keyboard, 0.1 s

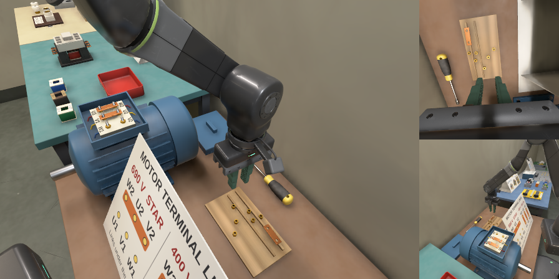R 69 449 332, -1 100 0, -88 -1 -48, 23. Base. Camera 629, 1 70 71, 100 -1 0

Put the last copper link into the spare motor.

> d17 f20 s9
